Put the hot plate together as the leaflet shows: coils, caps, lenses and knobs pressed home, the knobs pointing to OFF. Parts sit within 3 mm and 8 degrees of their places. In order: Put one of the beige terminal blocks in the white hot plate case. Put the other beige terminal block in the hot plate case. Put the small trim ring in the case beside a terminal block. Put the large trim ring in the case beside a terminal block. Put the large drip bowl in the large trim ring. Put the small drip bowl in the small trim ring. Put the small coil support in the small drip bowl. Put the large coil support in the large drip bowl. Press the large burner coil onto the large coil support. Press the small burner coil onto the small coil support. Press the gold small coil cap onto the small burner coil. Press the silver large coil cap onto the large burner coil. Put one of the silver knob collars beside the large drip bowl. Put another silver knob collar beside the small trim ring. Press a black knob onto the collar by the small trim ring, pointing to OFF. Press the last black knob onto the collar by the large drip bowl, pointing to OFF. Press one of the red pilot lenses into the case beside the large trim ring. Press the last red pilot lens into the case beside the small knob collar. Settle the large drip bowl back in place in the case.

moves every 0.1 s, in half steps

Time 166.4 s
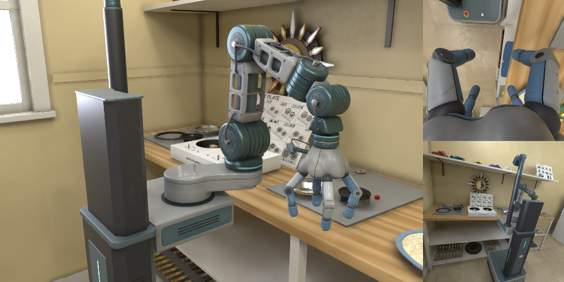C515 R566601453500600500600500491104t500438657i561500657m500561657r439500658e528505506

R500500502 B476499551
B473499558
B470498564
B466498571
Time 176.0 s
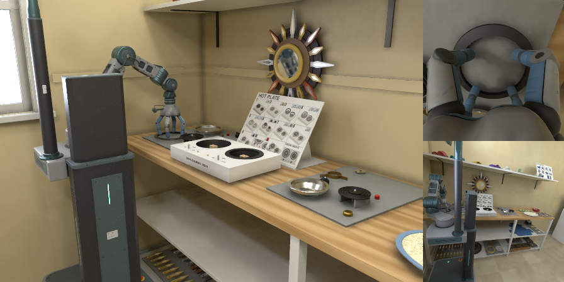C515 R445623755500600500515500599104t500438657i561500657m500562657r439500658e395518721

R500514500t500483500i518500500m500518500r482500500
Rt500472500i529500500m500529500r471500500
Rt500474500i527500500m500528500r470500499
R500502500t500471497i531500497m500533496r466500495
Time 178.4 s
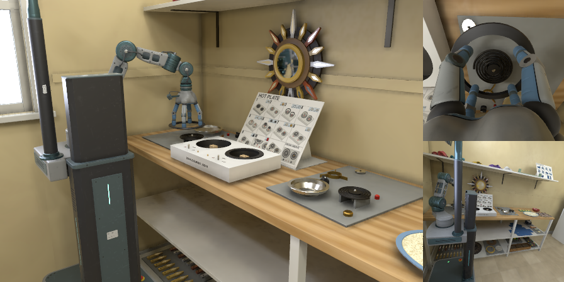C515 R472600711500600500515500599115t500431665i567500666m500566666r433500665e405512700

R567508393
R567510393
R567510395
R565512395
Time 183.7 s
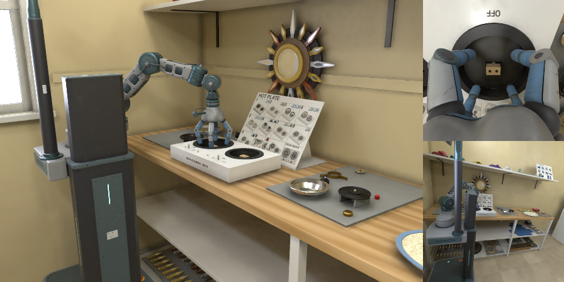C515 R503612661500600500515500599102t500439657i560500657m500560658r440500658e436525674

R500478502
R498458512500498500500t500501500i499500500m500499500r501500500
R495446550500490498500t500504500i493500500m500494500r506500500
R491452592500480498500t500501500i499500500m500499500r501500500
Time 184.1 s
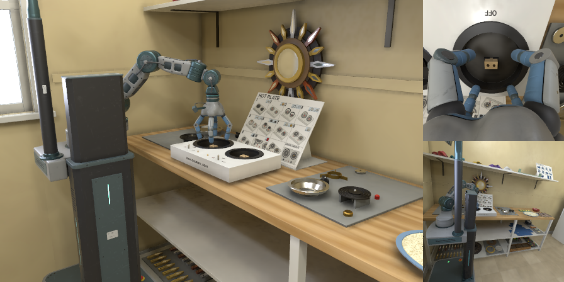C515 R503604665501600500512500599100t500440657i559500657m500559658r441500658e433523676

R492470624500474498500
R490490632500474500500t500499500
R490502632500474500500
R490508634500474498500
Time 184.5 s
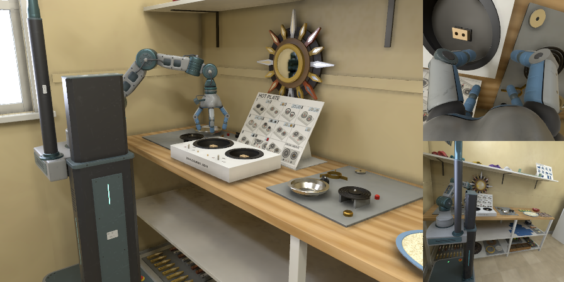C515 R501601691501600500493500600099t500441657i559500657m500559658r441500658e430521689

R490510634500476496500
R490512634502476498500
R490514632502474498500
R490516632502474498500
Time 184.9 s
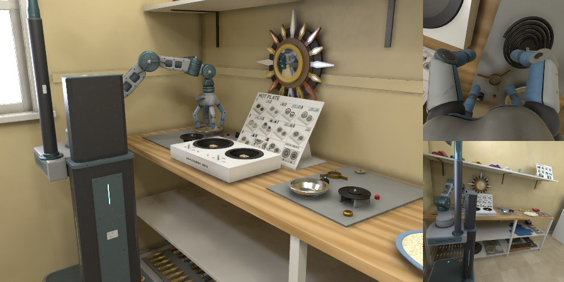C515 R499603720503600501475500597099t500441657i559500657m500559658r441500658e429524701

R490516632502474498500
R490516632502474498500
R492518632502474496500
R490518630502474496500
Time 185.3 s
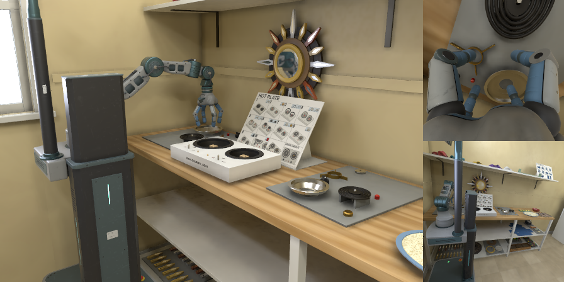C515 R497607748504600502458500591099t500441657i559500657m500559658r441500658e431532714

R492518618502476498500
R493516598502476498500
R497512570502480498500
R497508548502486498500
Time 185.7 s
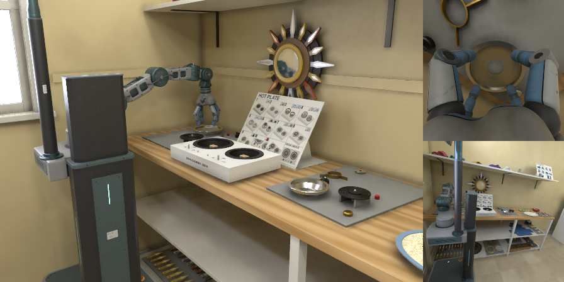C515 R496610769505600503443501582099t500441657i559500657m500559658r441500658e434545725

R500504524
R500502508502498500500
hold
hold
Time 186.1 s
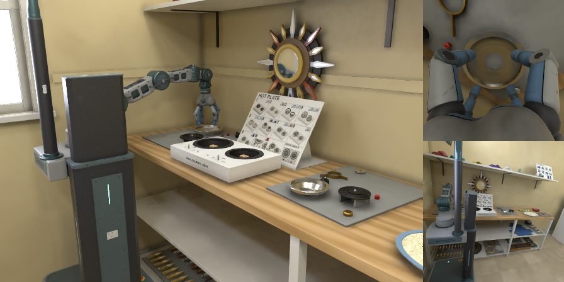C515 R495611772505600504440500580099t500441657i559500657m500559658r441500658e435548726

hold
R502514500
R502528500
R502536500
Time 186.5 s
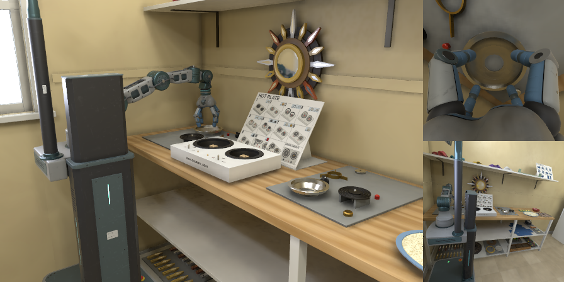C515 R496614772505600504440500580099t500441657i559500657m500559658r441500658e435549726

R500534502
R500528500
R498520500t500494500i506500500m500506500r494500500
R500512500t500482500i518500500m500518500r482500500
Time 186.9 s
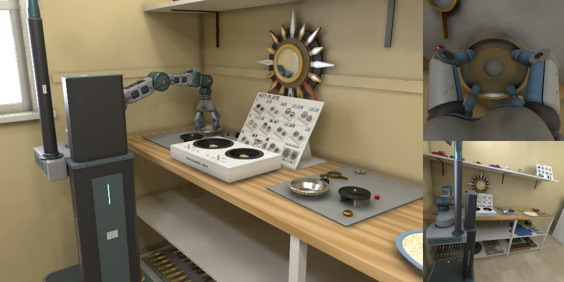C515 R496619772505600504440500580101t500440657i560500657m500560658r440500658e435550726

R500510500t500470500i535500499m500533499r471500500
Rt500464498i542500496m500540496r467500499
R502510500t500460494i545500492m500545492r462500495
R502500500t500457488i546500487m500547488r455500489
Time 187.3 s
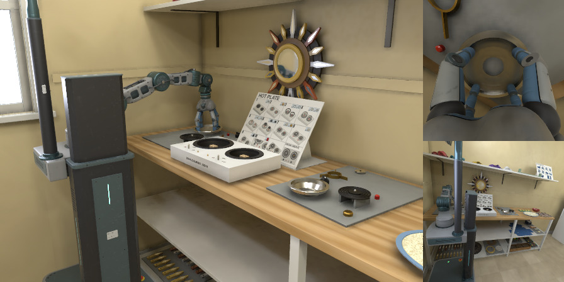C515 R495618772505600504441500580107t500436665i563500666m500562665r437500664e435550726

R504488500t500454484i549500482m500550484r451500485
R504486500t500450480i554500477m500554479r448500481
Rt500446477i559500473m500558475r444500476
R500496502t500442474i563500469m500563470r439500472
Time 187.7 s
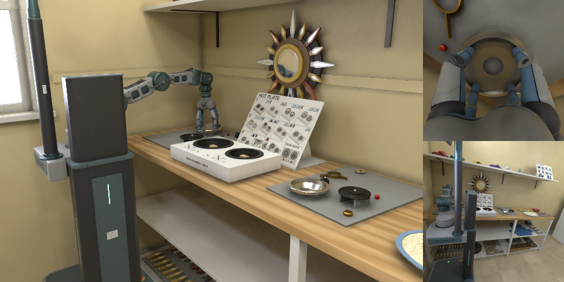C515 R496616772505600504441500580107t500436665i563500666m500562667r437500667e435550726

R500498502t500440472i567500465m500567466r435500468
Ri571500461m500572461r431500463
Rr429500461
hold
R500498500
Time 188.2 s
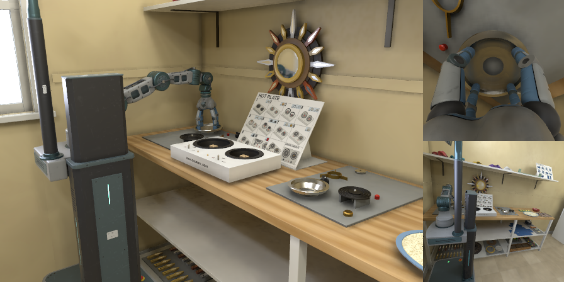C515 R496616772505600504441500580107t500436665i563500666m500562666r437500666e435549726

R500482498
R500462494
R502442466500508500500
R505434430500516500500
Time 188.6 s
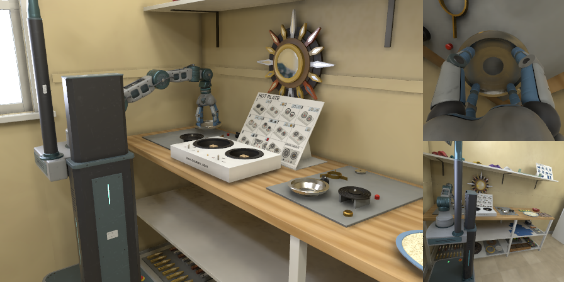C515 R496611771505600504441500581107t500436665i563500666m500562666r437500666e434545724

R507442398500522500500
R506458382500522500500
R508472378498522502500
R508478376498522502500
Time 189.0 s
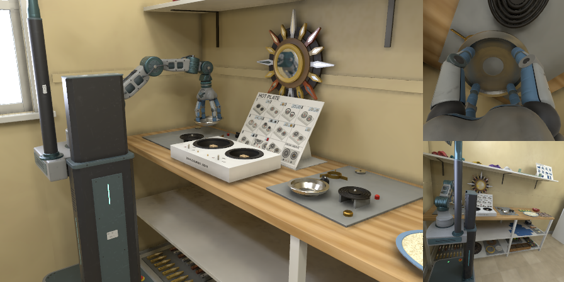C515 R497600750506600504454500589107t500436665i563500666m500562666r437500666e429529712

R508482374498524500500
R508484374500524500500
R508484376500522500500
R508486374498522502500
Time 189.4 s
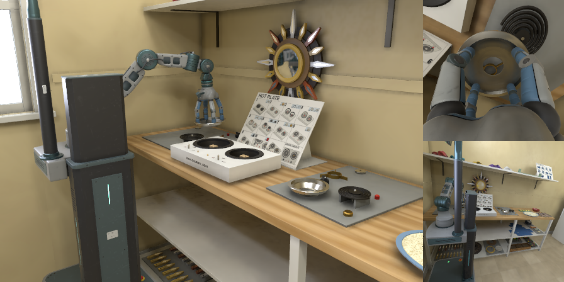C515 R499596720507600503471499596107t500436665i563500666m500562666r437500666e426521700

R508488376498522502500
R508490376498522500500
R510494374500524500500
R508496374500524500500
